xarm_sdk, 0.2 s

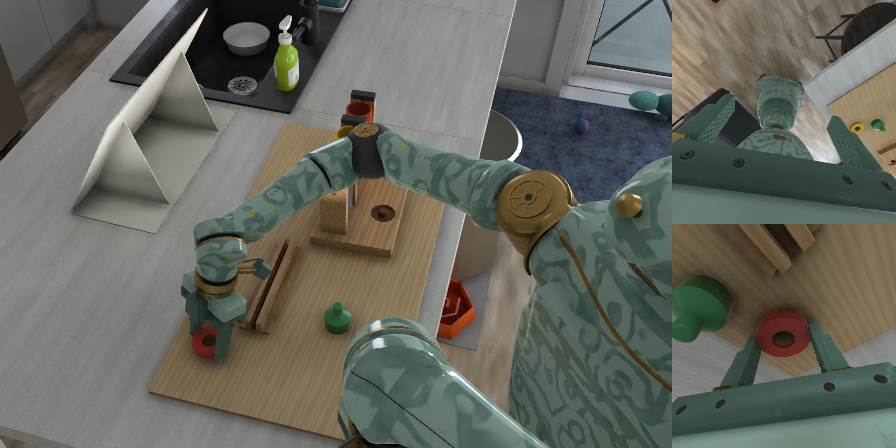R 502 -453 945, 23 8 -97, -37 93 -1, 57. L 436 49 1297, 0 0 -100, 0 -100 0, 110. Base. Camera 599 312 1983, -28 -64 -71, -92 40 0
right.set_servo_cartesian([501.9, -453.3, 945.1, -179.6, 14.3, -158.3])
right.set_gripper_position(443)
left.set_servo_cartesian([435.7, 48.8, 1297.1, -180.0, 0.0, 0.1])
left.set_gripper_position(850)
base.move(0.0, 0.0, 0.0)

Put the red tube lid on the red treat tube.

right.set_servo_cartesian([495.5, -457.7, 978.4, -179.6, 14.3, -158.0])
right.set_gripper_position(347)
left.set_servo_cartesian([435.4, 48.9, 1297.3, -180.0, 0.0, 0.1])
base.move(0.2, 0.1, 0.0)
